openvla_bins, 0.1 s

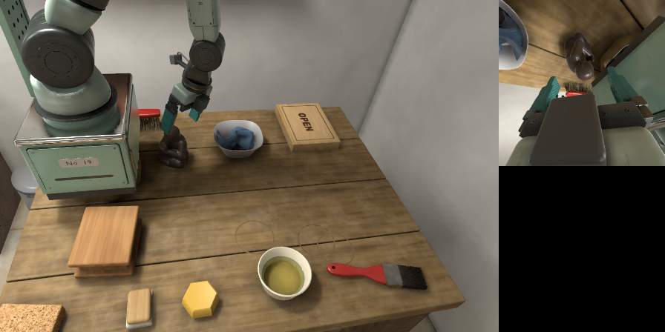R -181 -119 885, -40 61 68, -56 42 -71, 94. Camera 692, 9 -71 -70

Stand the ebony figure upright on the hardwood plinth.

124 134 136 128 128 128 255
